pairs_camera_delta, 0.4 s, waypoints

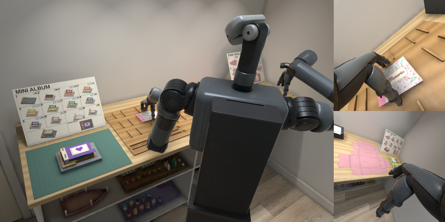R 617 -121 1246, -7 85 52, 21 -50 84, 96, tips 17 -13 122, 29 106 123, 6 107 125, -18 107 121. L -118 15 1510, -7 85 53, 55 47 -68, 96, tips 17 12 122, 29 -105 124, 6 -106 125, -13 -40 66. Base. Camera 847, 7 -85 -52

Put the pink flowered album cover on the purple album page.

R: position x=+0 y=+0 z=+0 | L: position x=+0 y=+10 z=+6 rotation rx=+0.1 ry=+0.0 rz=+0.0 thumb thumb_x=+0 thumb_y=+0 thumb_z=+0 index index_x=+0 index_y=+0 index_z=+0 middle middle_x=+0 middle_y=+0 middle_z=+0 ring ring_x=+0 ring_y=+0 ring_z=+0 | base forward=+0 left=+0 turn_left=+0.0
